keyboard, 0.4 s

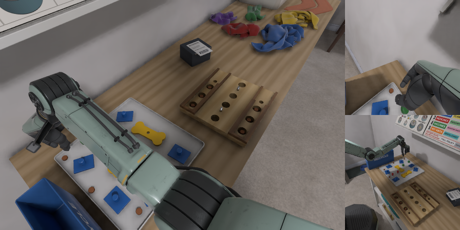R -361 483 280, 1 100 -1, -96 2 29, 11, tips 19 35 149, 21 78 150, 8 53 90, -13 48 80. Base. Camera 573, -2 78 63, 100 3 0

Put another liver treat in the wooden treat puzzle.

> a17 f14 s5 q1 x1
